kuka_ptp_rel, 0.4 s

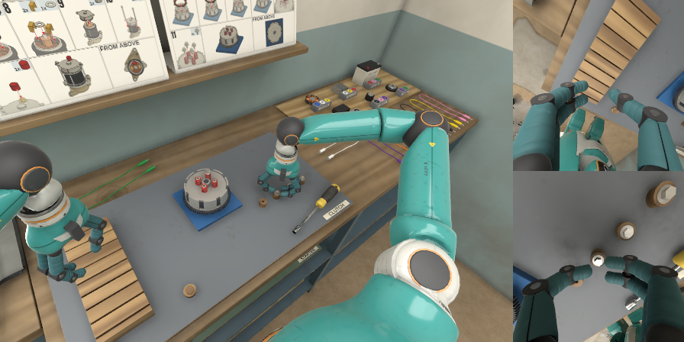R joints 127 88 -98 114 -77 78 4, 474 -286 42, -1 0 -100, -69 -72 1, 16, tips 0 -17 130, 12 16 131, -12 16 131. L joints 128 77 -71 106 -69 101 1, 479 208 185, 0 0 -100, 50 -87 0, 30, tips 0 24 145, 12 -23 147, -12 -23 147. Torso joints 347. Base. Camera 130 133 692, 50 -47 -73, -60 -79 9

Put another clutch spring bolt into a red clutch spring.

R: PTP_REL {A1 -1.03, A2 -0.32, A3 -0.28, A4 0.21, A5 -0.86, A6 -1.11, A7 0.36}
R: GRIP(16.0)
L: GRIP(29.5)
